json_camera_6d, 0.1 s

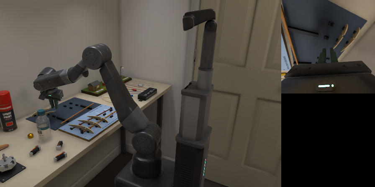R -508 75 1316, -9 75 65, -99 -16 4, 13. Base. Camera 617, 1 -93 -37
{"arm": {"position": [-0.508, 0.075, 1.316], "rotation": [-0.133, 0.642, -0.755, -0.987, -0.158, 0.039], "gripper": 0.013}, "base": [0.000, 0.000, 0.000]}

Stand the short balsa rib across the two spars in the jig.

{"arm": {"position": [-0.564, 0.073, 1.331], "rotation": [-0.360, 0.588, -0.724, -0.931, -0.275, 0.240], "gripper": 0.013}, "base": [0.000, 0.000, 0.000]}
